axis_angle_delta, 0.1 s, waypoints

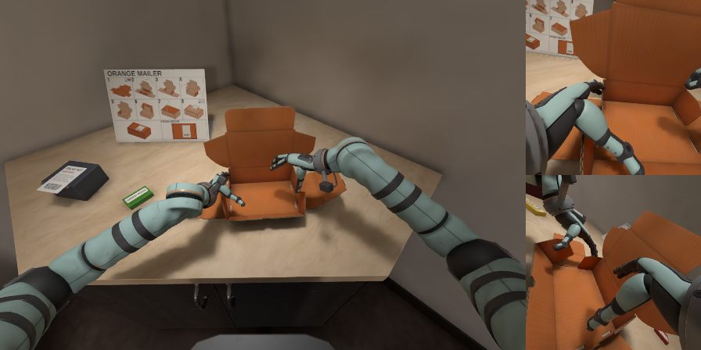R 519 -66 124, 9 34 -94, 63 71 32, 81, tips 13 -11 103, 18 89 104, 4 89 105. L 515 76 78, 25 -72 -65, -90 -42 12, 81, tips 13 31 89, 19 -111 89, 4 -111 91. Base. Head 0 41. Camera 104 0 542, 72 0 -70, 0 -100 0

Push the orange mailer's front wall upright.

right position: -2.1 2.1 -0.3; rotation: 0.53 0.51 -0.68 16.8; thumb: 0.0 0.1 0.0; index: 0.0 0.0 0.0; middle: 0.0 0.0 0.0
left position: -0.1 -0.1 -0.5; rotation: -0.29 0.95 -0.10 2.1; thumb: 0.0 0.0 0.0; index: -1.4 1.0 0.5; middle: 0.0 0.2 0.1
base: 0.0 0.0 0.0
head: -0.6 -0.3
